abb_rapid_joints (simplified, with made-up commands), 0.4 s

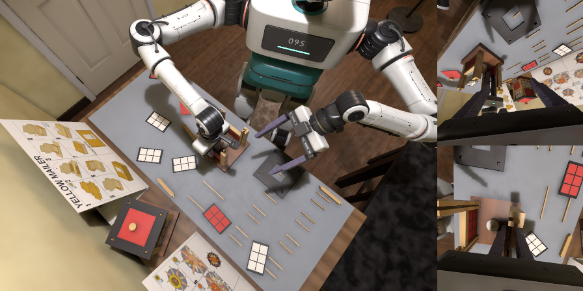R joints 102 37 -106 99 -81 80 -6, 469 -167 81, 0 0 -100, 92 -40 0, 24. L joints 82 42 -67 123 -105 68 -154, 468 14 222, 42 -57 -71, 81 59 1, 113. Torso joints 373. Base. Camera 717 -52 894, -32 -12 -94, -31 95 -1
T_ROB_R: MoveAbsJ [102.3,37.1,-105.9,99.1,-81.4,80.4,-6.4], v10, fine, tool0;
T_ROB_R: g_MoveTo 23.7;
T_ROB_L: MoveAbsJ [81.8,42.4,-66.7,122.7,-105.0,67.6,-153.6], v10, fine, tool0;
T_ROB_L: g_MoveTo 113.2;
Set_torso [372.9];
Set_base [0.0,0.0,0.0];

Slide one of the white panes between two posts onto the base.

T_ROB_R: MoveAbsJ [104.7,37.3,-104.3,98.8,-79.1,83.3,-5.3], v80, fine, tool0;
T_ROB_L: MoveAbsJ [81.9,41.4,-64.5,120.1,-100.6,69.0,-144.0], v30, fine, tool0;
T_ROB_L: g_MoveTo 73.2;
Set_base [-0.2,0.0,0.0];
